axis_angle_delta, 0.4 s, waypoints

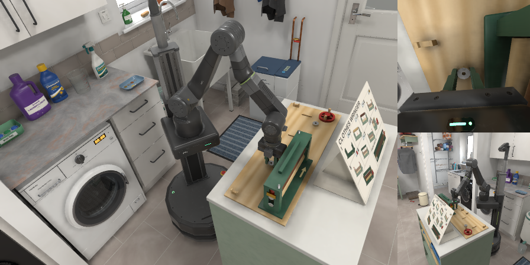R 454 261 26, 0 0 -100, 85 53 0, 29. Base. Camera 1128 -175 937, -74 15 -66, 33 93 -15

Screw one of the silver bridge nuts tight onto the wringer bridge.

position: -0.1 -0.1 4.2; rotation: -0.30 0.35 -0.88 0.4; gripper: 0.0
base: 0.0 0.0 0.0
